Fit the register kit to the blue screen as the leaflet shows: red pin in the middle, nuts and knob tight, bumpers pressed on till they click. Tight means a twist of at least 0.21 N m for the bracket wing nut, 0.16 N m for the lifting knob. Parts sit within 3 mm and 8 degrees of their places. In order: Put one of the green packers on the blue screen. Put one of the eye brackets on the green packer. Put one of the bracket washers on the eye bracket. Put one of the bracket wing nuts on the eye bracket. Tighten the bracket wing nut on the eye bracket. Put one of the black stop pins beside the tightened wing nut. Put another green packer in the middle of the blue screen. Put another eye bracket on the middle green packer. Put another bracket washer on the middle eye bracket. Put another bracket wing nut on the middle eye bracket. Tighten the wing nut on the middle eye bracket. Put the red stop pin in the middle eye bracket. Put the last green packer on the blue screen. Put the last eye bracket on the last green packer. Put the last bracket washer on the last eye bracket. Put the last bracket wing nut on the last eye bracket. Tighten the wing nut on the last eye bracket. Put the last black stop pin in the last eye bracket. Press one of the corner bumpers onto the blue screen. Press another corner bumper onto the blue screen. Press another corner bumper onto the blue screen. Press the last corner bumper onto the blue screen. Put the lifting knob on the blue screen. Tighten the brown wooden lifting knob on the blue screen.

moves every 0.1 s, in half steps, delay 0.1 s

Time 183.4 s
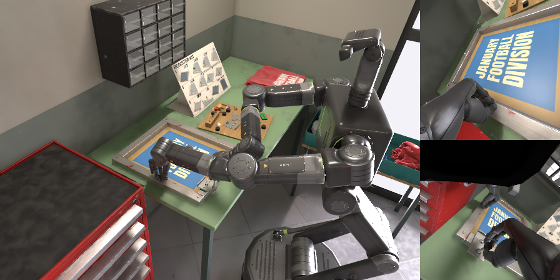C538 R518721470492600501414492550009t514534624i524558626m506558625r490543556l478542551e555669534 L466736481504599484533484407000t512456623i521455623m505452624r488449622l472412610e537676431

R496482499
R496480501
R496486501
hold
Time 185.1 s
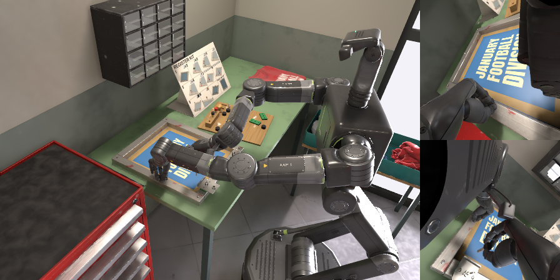C538 R500716480492600501414493550009t514534624i524558626m506558625r490543556l478542551e555665540 L466736481504599484533484407000t512456623i521455623m505452624r488449622l472412610e537676431

hold
hold
hold
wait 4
R512500490502500500500
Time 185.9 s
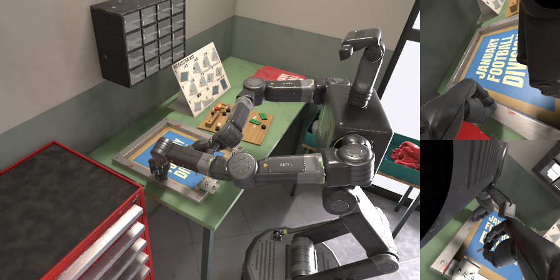C538 R499716480492600501414493550009t514534624i524558626m506558625r490543556l478542551e555664540 L466736481504599484533484407000t512456623i521455623m505452624r488449622l472412610e537675432

R528500481
R538502473
R538502475502500498500
R535502476
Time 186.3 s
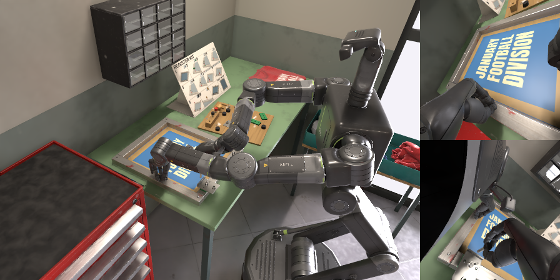C538 R505716477491600502414492550009t514534624i524558626m506558625r490543556l478542551e555665539 L466736481504599484533484407000t512456623i521455623m505452624r488449622l472412610e537675432

R535502478503500496500
R530502479
R528502483502500498500e499498485
R523502484t504512497m500496498e498496487
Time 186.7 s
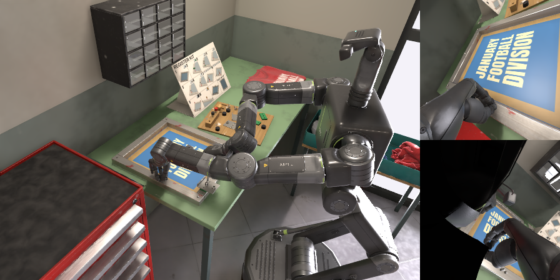C538 R512716473493600503414492550009t514534624i524558626m506558625r490543556l478542551e555666536 L466736481504599484533484407000t512456623i521455623m505452624r488449622l472412610e537675432

R521502486502500498500
R516504489
R512504490
R507504493
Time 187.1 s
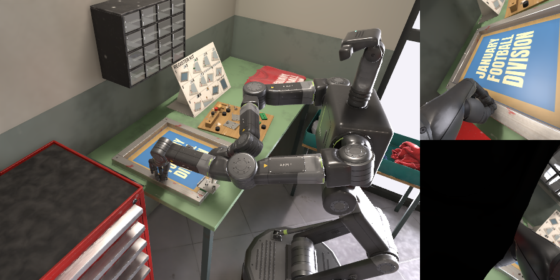C538 R516717470493600504414492550009t515533625i524558626m506557625r490543556l478542551e554665533 L466736481504599484533484407000t512456623i521455623m505452624r488449622l472412610e537676432

R505504495
R500508498
R498512500
R496514501
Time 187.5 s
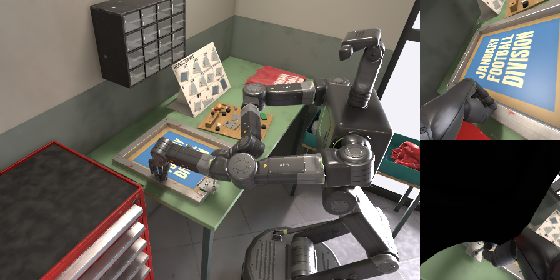C538 R518718469493600504414492550009t515533625i524558626m506557625r490543556l478542551e555666533 L466736481504599484533484407000t512456623i521455623m505452624r488449622l472412610e537676432

R496512501
R496508501
hold
R498502502
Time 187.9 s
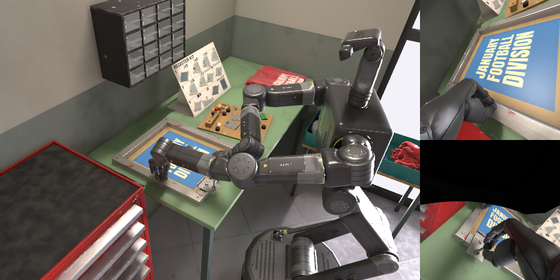C538 R518720469493600504414492550009t515533625i524558626m506557625r490543556l478542551e555667532 L466736481504599484533484407000t512456623i521455623m505452624r488449622l472412610e537676432

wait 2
R498504500
R496506499
R496508499t502513496m500497499
R496508499
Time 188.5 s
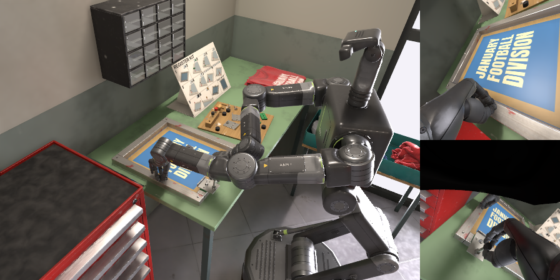C538 R518720469493600504414492550009t515533625i524558626m506557625r490543556l478542551e555668532 L466736481504599484533484407000t512456623i521455623m505452624r488449622l472412610e537676432

hold
R498504502
hold
hold
